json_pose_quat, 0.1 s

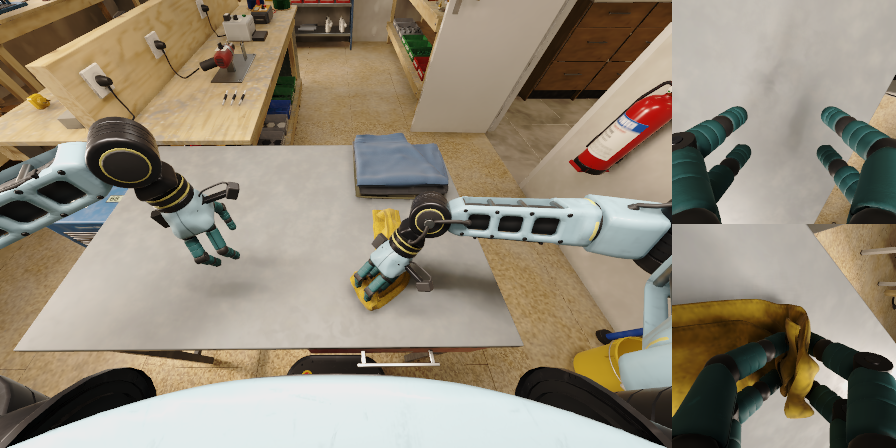R 299 -73 160, -30 41 -86, -50 70 51, 3, tips 18 -1 129, 19 18 130, -19 12 131, -19 -7 130. L 357 229 266, 0 -14 -99, -94 -34 5, 58, tips 19 37 131, 19 -37 131, -19 -37 131, -19 38 131. Base. Head 0 55. Camera 125 0 661, 57 0 -82, 0 -100 0
{"right": {"position": [0.299, -0.073, 0.160], "rotation": [0.081, 0.295, -0.918, -0.251], "gripper": 0.003, "thumb": [0.018, -0.001, 0.129], "index": [0.019, 0.018, 0.130], "middle": [-0.019, 0.012, 0.131], "ring": [-0.019, -0.007, 0.130]}, "left": {"position": [0.357, 0.229, 0.266], "rotation": [0.058, 0.818, -0.571, 0.041], "gripper": 0.058, "thumb": [0.019, 0.037, 0.131], "index": [0.019, -0.037, 0.131], "middle": [-0.019, -0.037, 0.131], "ring": [-0.019, 0.038, 0.131]}, "base": [0.000, 0.000, 0.000], "head": [-0.001, 0.959]}

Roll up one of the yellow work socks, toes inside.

{"right": {"position": [0.304, -0.079, 0.162], "rotation": [0.099, 0.289, -0.902, -0.305], "gripper": 0.000, "thumb": [0.018, 0.023, 0.112], "index": [0.019, -0.019, 0.106], "middle": [-0.019, -0.029, 0.100], "ring": [-0.019, 0.029, 0.101]}, "left": {"thumb": [0.019, 0.038, 0.131], "index": [0.019, -0.038, 0.131], "middle": [-0.019, -0.038, 0.131]}}
